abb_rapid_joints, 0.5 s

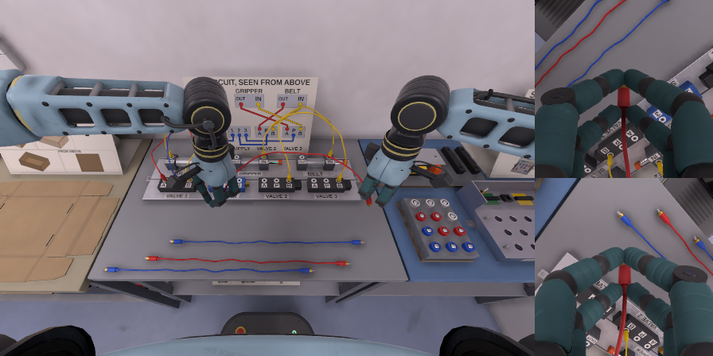R joints 109 63 -108 122 99 -93 -76, 379 -246 221, -10 -9 -99, -69 72 0, 0, tips 19 -6 131, 19 6 131, -19 10 132, -19 -9 132. L joints 107 36 -104 116 -77 88 126, 381 114 220, -8 11 -99, 66 75 3, 0, tips 19 6 131, 19 -6 131, -19 -10 131, -19 10 131. Torso joints 733. Base. Head 0 53. Camera 128 -1 625, 60 0 -80, 0 -100 0
T_ROB_R: MoveAbsJ [109.3,62.9,-107.5,122.5,99.2,-92.6,-75.9], vmax, fine, tool0;
T_ROB_R: g_MoveTo 0.0;
T_ROB_R: Set_thumb [18.6,-6.4,130.7];
T_ROB_R: Set_index [18.6,6.3,130.5];
T_ROB_R: Set_middle [-18.6,9.9,131.6];
T_ROB_R: Set_ring [-18.6,-8.9,131.7];
T_ROB_L: MoveAbsJ [107.1,36.3,-104.5,115.7,-76.6,87.6,125.6], vmax, fine, tool0;
T_ROB_L: g_MoveTo 0.0;
T_ROB_L: Set_thumb [18.6,6.3,130.7];
T_ROB_L: Set_index [18.6,-6.4,130.8];
T_ROB_L: Set_middle [-18.6,-9.6,131.2];
T_ROB_L: Set_ring [-18.6,9.6,131.1];
Set_torso [733.3];
Set_base [0.0,0.0,0.0];
Set_head [0.0,53.0];

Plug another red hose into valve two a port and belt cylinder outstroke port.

T_ROB_R: MoveAbsJ [104.0,54.5,-103.3,106.6,100.2,-75.2,-62.6], vmax, fine, tool0;
T_ROB_R: g_MoveTo 0.3;
T_ROB_R: Set_thumb [18.6,-4.5,130.0];
T_ROB_R: Set_index [18.6,2.0,128.6];
T_ROB_R: Set_middle [-18.6,2.0,128.5];
T_ROB_R: Set_ring [-18.6,-1.1,128.5];
T_ROB_L: MoveAbsJ [104.6,36.3,-102.8,113.1,-83.9,72.6,146.6], vmax, fine, tool0;
T_ROB_L: Set_thumb [18.6,3.9,129.4];
T_ROB_L: Set_index [18.6,-1.5,128.9];
T_ROB_L: Set_middle [-18.6,-4.1,128.5];
T_ROB_L: Set_ring [-18.6,3.2,128.9];
Set_base [0.0,0.1,0.0];
Set_head [0.2,52.9];
